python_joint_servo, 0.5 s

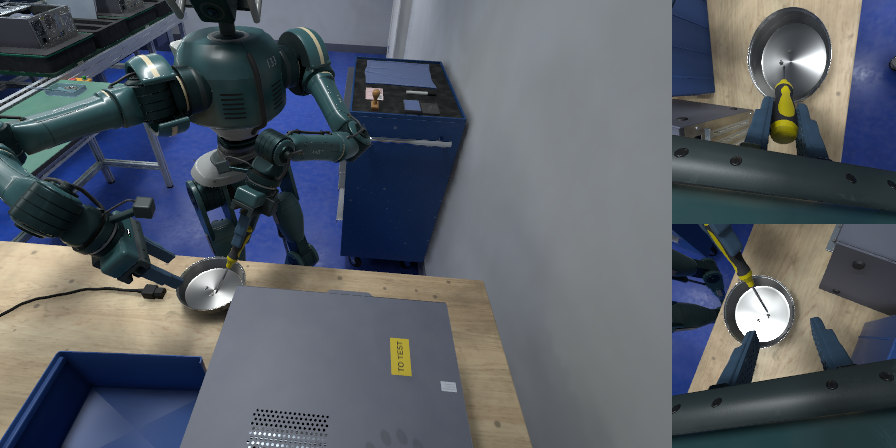R joints 100 80 -95 94 -60 82 -67, 436 -376 1083, 9 50 -86, 98 -18 0, 57. L joints 66 -10 -65 83 62 -81 110, 405 -222 1037, 6 -52 -85, -48 73 -48, 24. Torso joints 448. Camera 927 -429 1576, -54 50 -68, 65 76 4
right.servo_j([1.749, 1.400, -1.655, 1.639, -1.048, 1.437, -1.161])
right.gripper.move(0.057)
left.servo_j([1.144, -0.166, -1.132, 1.441, 1.077, -1.419, 1.926])
left.gripper.move(0.024)
torso.move(0.448)

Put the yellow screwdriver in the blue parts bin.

right.servo_j([1.749, 1.400, -1.655, 1.640, -1.048, 1.437, -1.161])
left.servo_j([1.175, -0.160, -1.122, 1.404, 1.112, -1.417, 1.894])
left.gripper.move(0.000)
